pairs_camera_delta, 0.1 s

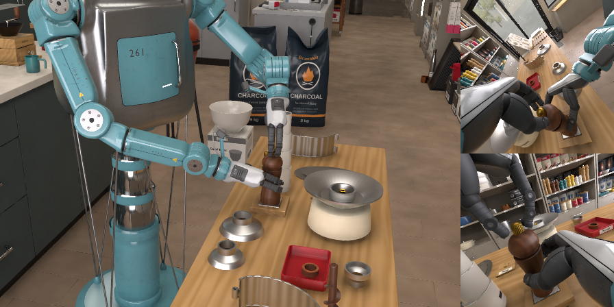R 112 77 1473, 64 25 72, 67 28 -69, 38, tips 15 21 124, 21 72 125, 5 74 125. L 115 -12 1438, -2 92 38, -7 -38 92, 24, tips 15 -27 124, 24 -66 126, 6 -66 125. Base. Camera 1490, 2 -92 -38

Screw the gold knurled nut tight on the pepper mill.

R: position x=+0 y=+0 z=+0 rotation rx=+0.1 ry=+0.0 rz=+0.0 grip=-15 thumb thumb_x=+2 thumb_y=+20 thumb_z=-5 index index_x=-1 index_y=-11 index_z=-2 middle middle_x=+0 middle_y=-9 middle_z=-2 | L: position x=+1 y=+0 z=-1 rotation rx=+0.5 ry=-23.6 rz=-9.7 grip=+1 thumb thumb_x=+0 thumb_y=+0 thumb_z=+0 index index_x=+0 index_y=+0 index_z=+0 middle middle_x=+0 middle_y=+0 middle_z=+1 | base forward=+0 left=+0 turn_left=+0.0
